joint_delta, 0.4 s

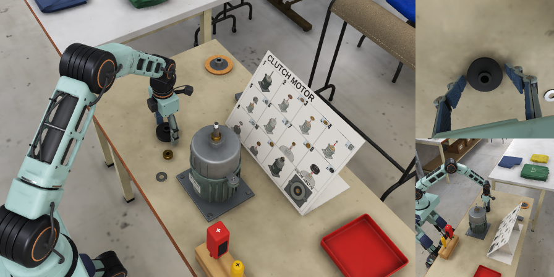R joints -34 54 -1 80 2 46 32, 515 325 21, -1 1 -100, 0 -100 -1, 92. Torso joints 306. Base. Camera 141 -516 1130, 33 52 -79, 84 -54 0

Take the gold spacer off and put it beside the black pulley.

R500435499505498558501460
